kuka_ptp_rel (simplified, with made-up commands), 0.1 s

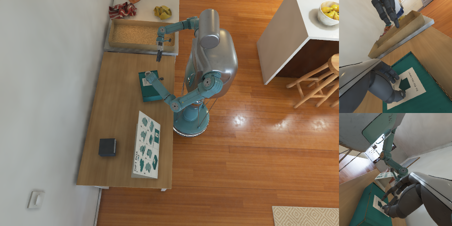R joints -3 54 -7 112 118 -58 -85, 351 -207 202, 21 53 -82, 7 83 55, 46, tips 15 16 124, 21 78 125, 4 77 125. L joints 41 7 -55 83 46 -63 -21, 436 -69 98, 1 -1 -100, -30 95 -2, 33, tips 15 -23 124, 21 -71 126, 4 -71 125. Torso joints 385. Base. Camera 427 874 1544, -9 -40 -91, -100 8 6

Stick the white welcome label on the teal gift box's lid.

R: PTP_REL {A1 0.19, A2 -0.02, A3 -0.07, A4 -0.16, A5 0.03, A6 -0.10, A7 0.04}
R: GRIP(46.3)
L: PTP_REL {A1 -0.08, A2 -0.11, A3 -0.05, A4 -0.66, A5 0.10, A6 0.44, A7 -0.42}
